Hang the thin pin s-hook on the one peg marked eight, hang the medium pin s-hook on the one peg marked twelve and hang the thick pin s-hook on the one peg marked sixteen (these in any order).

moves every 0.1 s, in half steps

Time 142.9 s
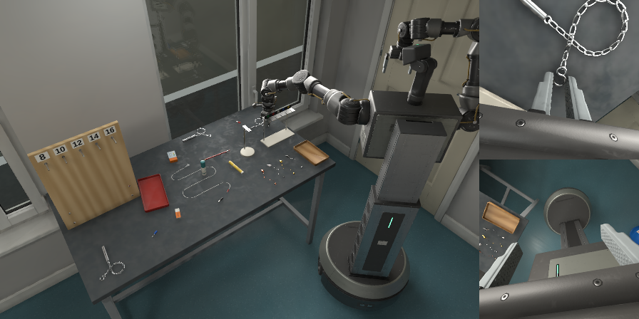C543 R686735657500600500599500486110e747667623 L535862722500600500550500586018e580765689

L494456500502506502500
L492448501502508502500
L488438501502508500500
L484430501502508500500
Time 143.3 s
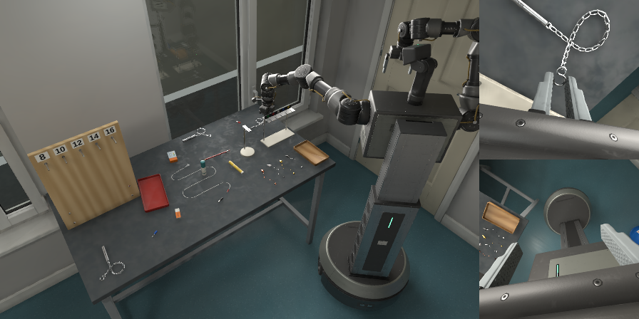C543 R687735657500600500599500486110e747667623 L533851722499600502555499584018e582758691

L480418503502508502500
L476408502502510502500
L472400502502510502500
L468394500502508502500
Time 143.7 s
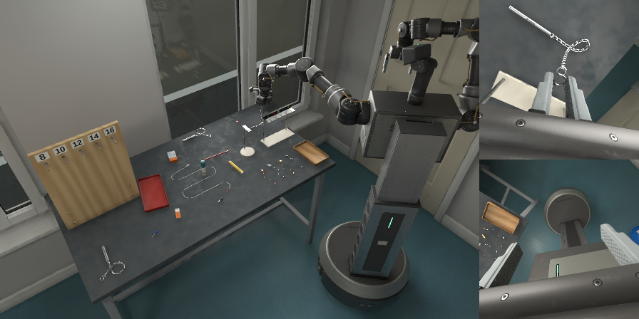C543 R687735657500600500599500486110e747667623 L528833722498600504560499580018e581747690

L462392499502508502500
L458392497502510502500e462430467
L455394491502510502500e455426459
L455396487502508502500e455432455
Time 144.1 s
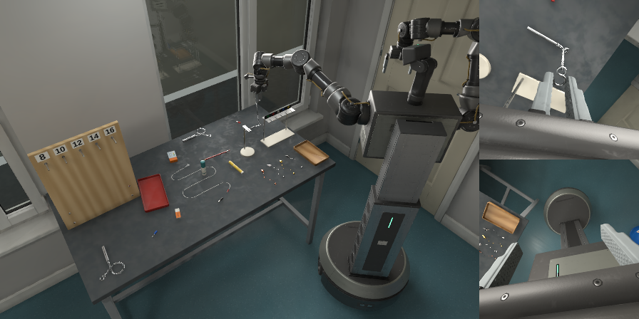C543 R687735657500600500599500486110e747667623 L520812721496600505565498576018e574733684

L453396483502508502500e454436448
L451396480502510502500e452442442
L450400476502510502500
L448400474502508504500
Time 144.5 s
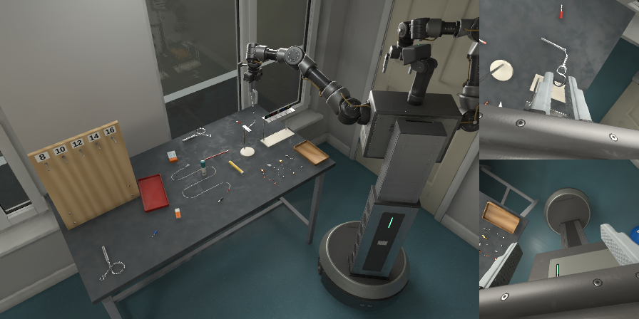C543 R687735657500600500599500486110e747667623 L510791717495600507570498572018e564721673

L448402470502508504500e453460434
L452402468502508504500e457466435
L460402467504510502500
L464398469504510504500
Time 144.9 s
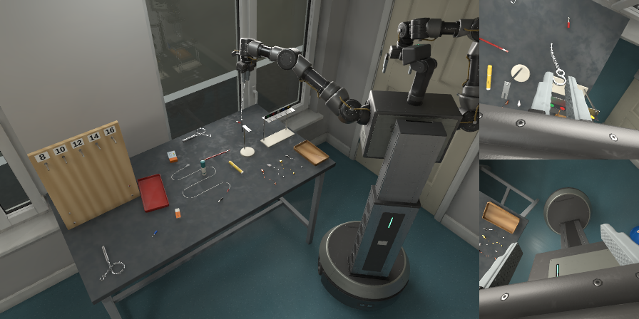C543 R687735657500600500599500486110e747667623 L501772711494599510574498567018e555714659

L472396472502508504500
L480394476502508504500
L488394479502508504500
L495392482502508504500
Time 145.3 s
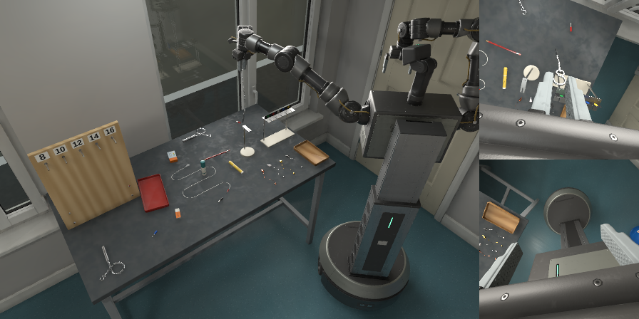C543 R686735657500600500599500486110e747667623 L497751706492599512578499563018e551710650

L503390484502508504500
L511392485500510504500e519462487
L523394488500510504500e533448490
L535400489500508502500e541442489
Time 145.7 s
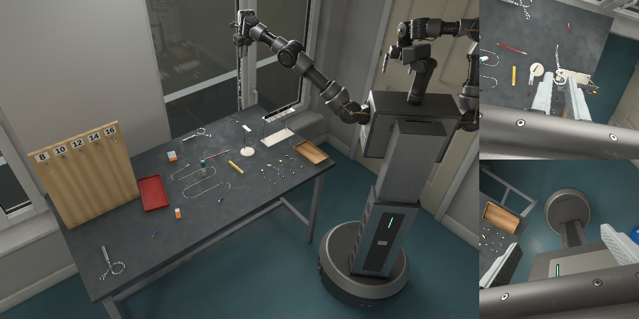C543 R686735657500600500599500486110e747667623 L499730703491599513582500558018e554702647

L547410487502508502500e547436483
L555420486502508504500e548436477
L563430483500508504500e550434470
L570440481500508502500e553432466
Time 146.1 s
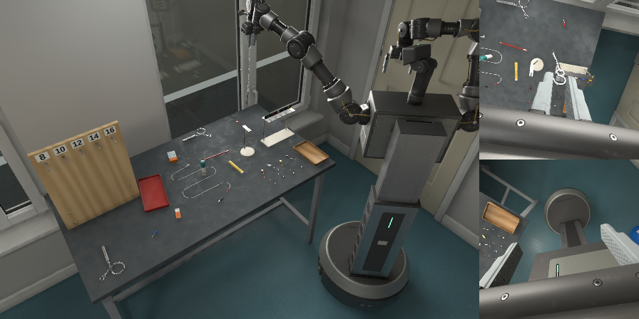C543 R687735657500600500599500486110e746667622 L511714700489598514585502553018e564689643

L578452480500510500500e561432460
L588462478500510500500e571432457
L596472475500510500500e583434456
L604480474500508500500e593436459
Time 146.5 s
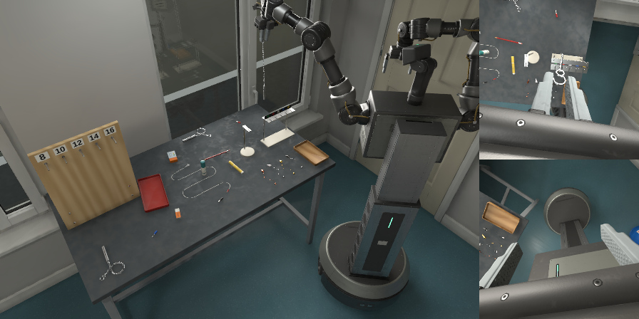C543 R686735657500600500599500486110e746667623 L528708696489598515588502547018e578676635

L610488470500508502500e603442461
L612494470500508502500e605450468
L606498472500510500500e594464475
L600500475500510500500e586474480
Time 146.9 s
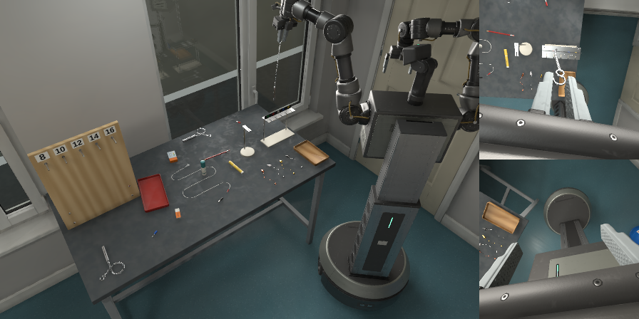C543 R687735656500600500599500485110e746667623 L549707690489598516591503542018e599665628

L588500476500508500500e577482486
L580500480500508500500e571488489
L567500483500510500500e561490492
L559500484500510500500
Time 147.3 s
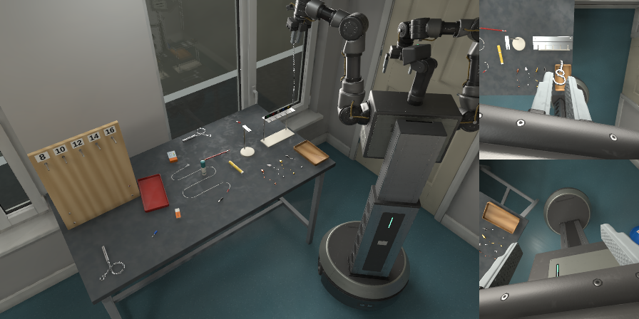C543 R687735656500600500599500486110e746667622 L565707686489598517593504536018e614662626

L547500487500508500500
L537498491500506502500
L525500494
L516500495
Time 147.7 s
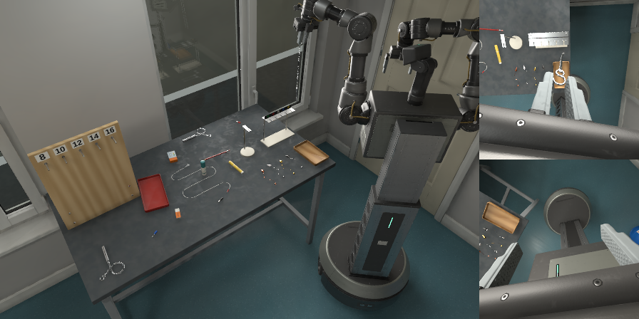C543 R687735656500600500599500486110e747667623 L571707685489598518594505533018e622662625

hold
hold
hold
hold
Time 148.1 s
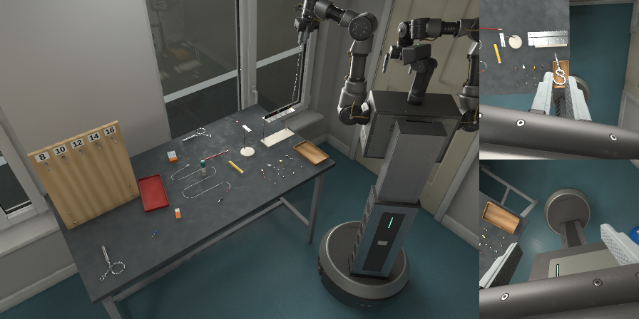C543 R687735657500600500599500486110e747667623 L572707684489598518594505533018e623662624

hold
hold
hold
hold
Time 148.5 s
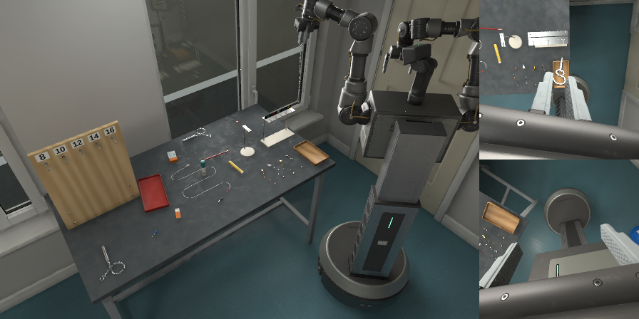C543 R687735657500600500599500486110e747667623 L572707684489598518594505533018e623662624

hold
B500500503
B500500507
B500500513
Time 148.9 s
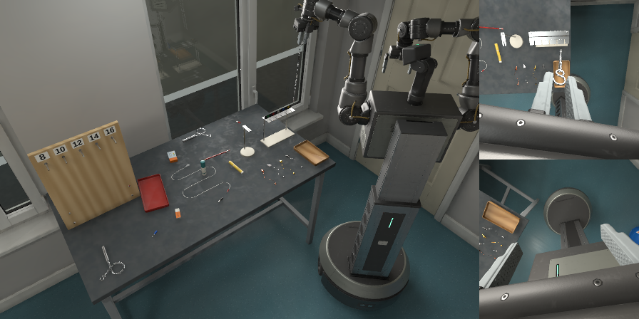C543 R686735657500600500599500487110e746667623 L571707683489598517594505534018e623662624

B500500518
B500500523
B500500527
B500500533
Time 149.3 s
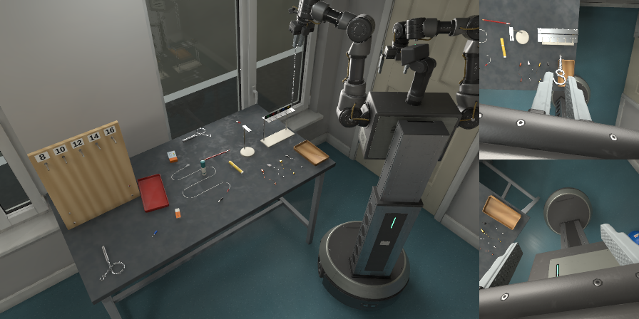C543 R680735657500600500600500494110e743667627 L563707675487598517591505541018e620662620

L500498498 B500500538
B500500543
R498500498 B500500547
L498500498 B500500551
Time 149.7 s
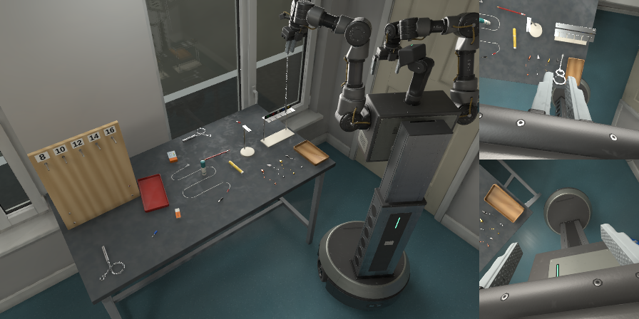C543 R670735656500600500600500507110e737667634 L552707659485598515585505552018e615662612

B500500555
B500500559
R500500500 B500500564
B499500567
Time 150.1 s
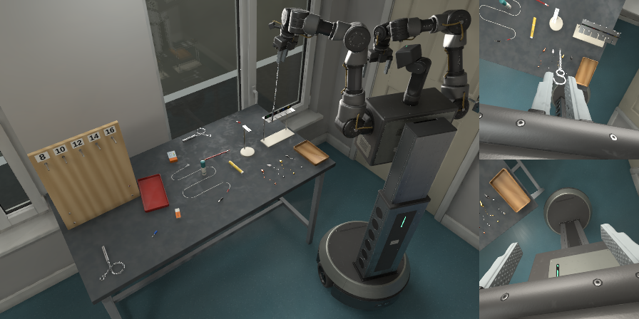C543 R656736652500600500597500524110e726667643 L540707635483598512575505566018e610662600

L500500498 B499500570
B500500573
B500500576
B500500579
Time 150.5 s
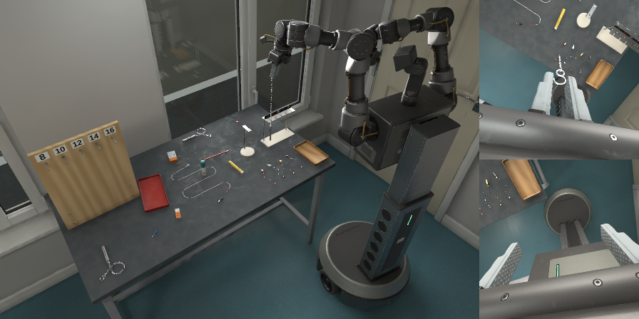C543 R641736645500600500590500544110e711667650 L531707602481598508559505581018e607662584

B500500581
B500500584
B499500584
L502498498 B499500588
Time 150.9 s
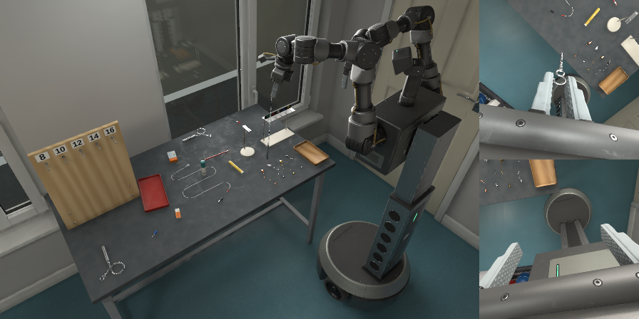C543 R626736632500600500576500565110e693667655 L529707564479598503537505593018e608662566

B500500588
L502498498 B500500591
R500500500 B500500590
B500500590
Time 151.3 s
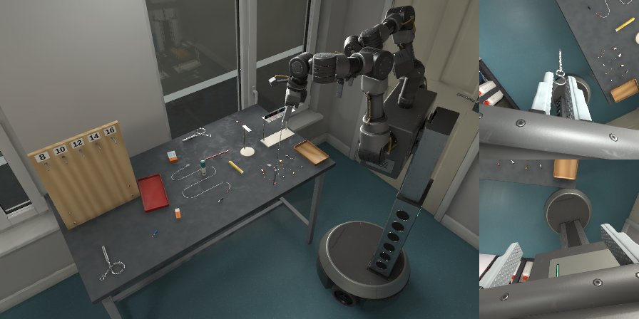C543 R613736616500600500557500582110e673667655 L538707525479598498512505599018e614662547

B500500590
B500500591
B500500589
B499500589
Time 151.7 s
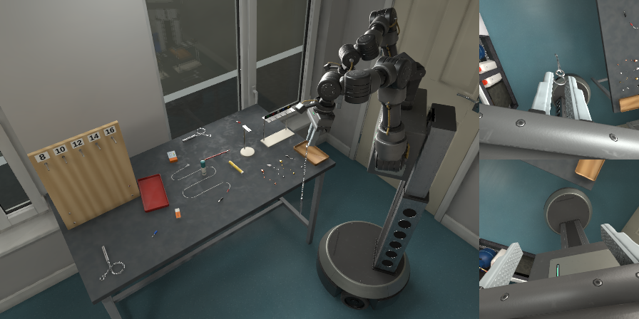C543 R606736596500600500533500594110e653667650 L557707489480598493486505599018e624662530

B499500586
B500500587
B500500583
B500500582
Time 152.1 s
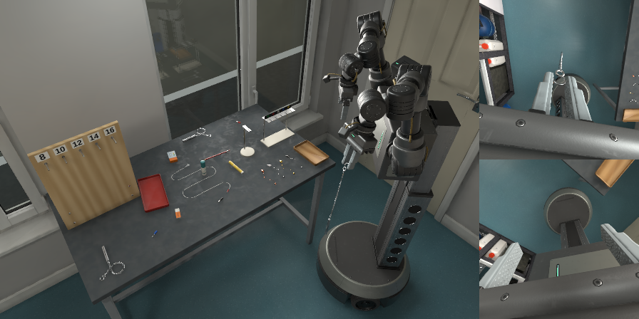C543 R604736577500600500509500600110e636667640 L583707460483598488461505592018e638662517

B500500579
B500500576
B500500573
B500500571
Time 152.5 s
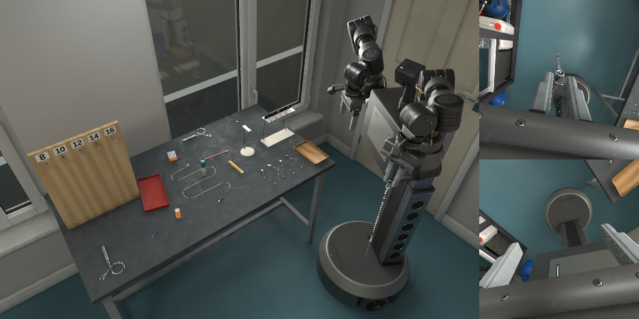C543 R606736559500600500487500599110e623667628 L611707441486598484442505581018e653662508

B500500567
B500500564
B500501559
L498500502 B499501555
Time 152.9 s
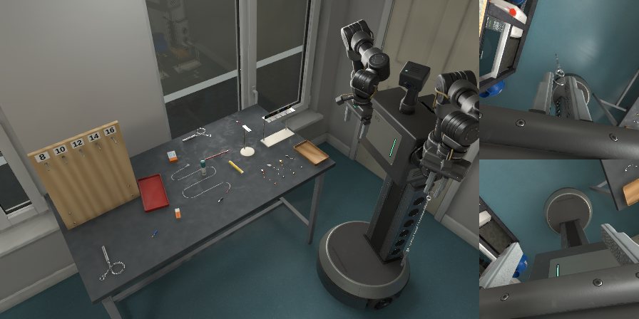C543 R610736546500600500469500595110e615667616 L637707431489598482428505570018e666662504

B499501552
B500501548
R500498502 L500498502 B500501542
B500501537
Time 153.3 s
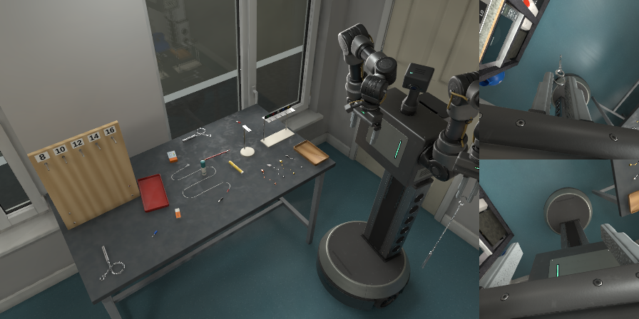C543 R615735536500600500456500590110e610667606 L657707426492598481420505559018e676662502

B500501533
B500501529
R500500502 B500501523
B500501518
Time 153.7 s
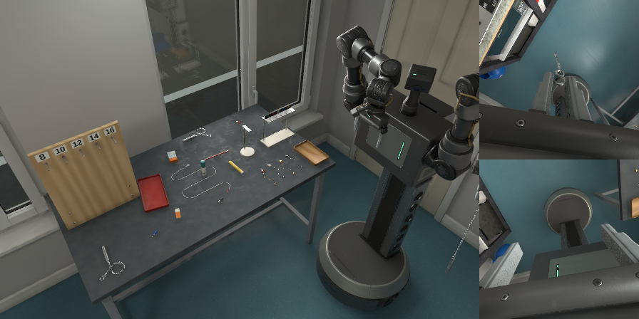C543 R619735531500600500449500586110e608667600 L669707424493598480415505553018e683662502

L498500502 B500501513
B499501507
hold
L498498502
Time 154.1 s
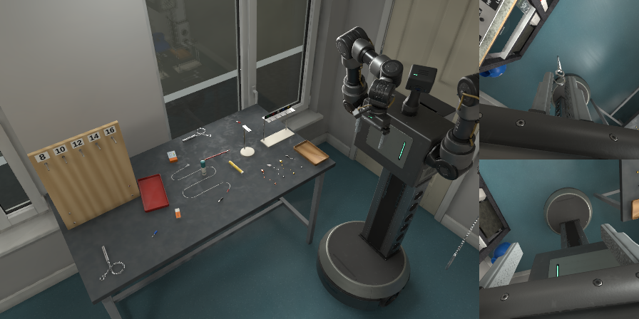C543 R620735530500600500448500585110e607667598 L671707424494598480414505551018e685662502

R500500502
hold
hold
B500500500
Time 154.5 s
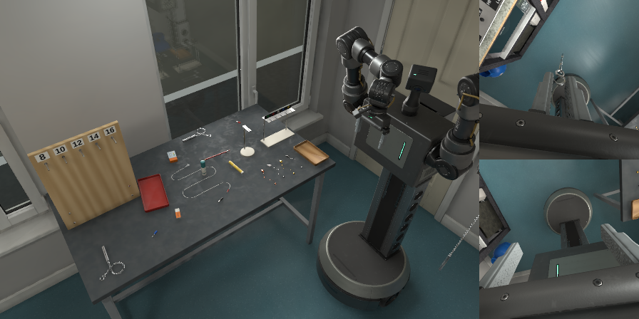C543 R620735530500600500448500585110e607667598 L671707424494598480414505551018e685662502

B502500500
B508500501
B516500501
B525500499
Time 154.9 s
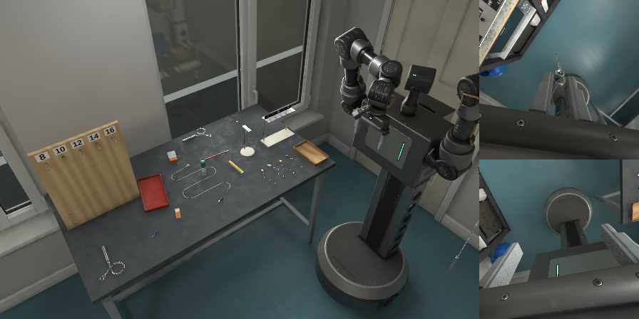C543 R618735528500600500447500584110e604667595 L671706423493598480413505550018e683662501

B534500497
B542499497
B549499498
B555499501
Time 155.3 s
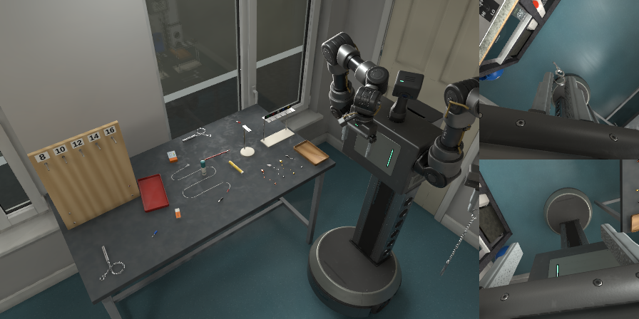C543 R601735517500600500446500584110e590667586 L655707412494598480413505549018e669662492

B560499503
B565499504
B569499505
B572499507
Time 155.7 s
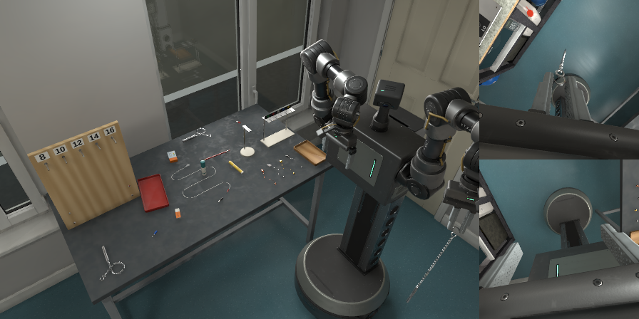C543 R579735501500600500445500584110e567667571 L634707397494598480413505548018e648662477

B573500508
B573500509
B571500507
B570500507
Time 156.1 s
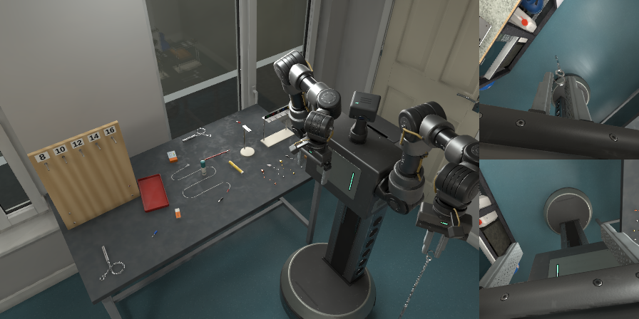C543 R554736483500600500443500582110e542667552 L612707379495598480412505546018e624662460

B568500508
B563500507
B558500506
B552500506
